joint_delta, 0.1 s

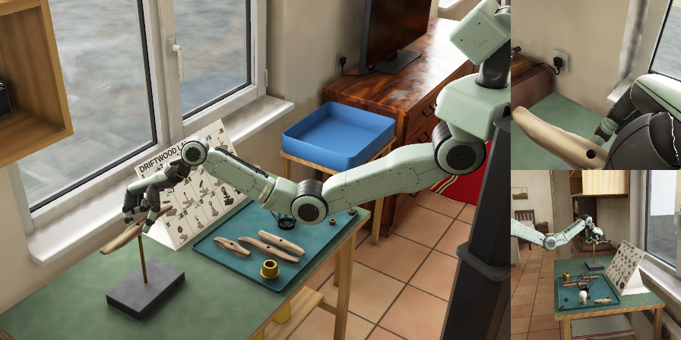R joints -47 53 65 18 -75 22, 552 667 243, -30 40 -87, 79 61 0, 15, tips 21 31 149, 21 75 150, 8 54 76, -14 51 67. Torso joints 583. Base. Camera -687 1049 1196, 72 -45 -53, -53 -85 0

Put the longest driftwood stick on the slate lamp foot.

R500498498500504499485t501517496i502484495m500500500r500500500
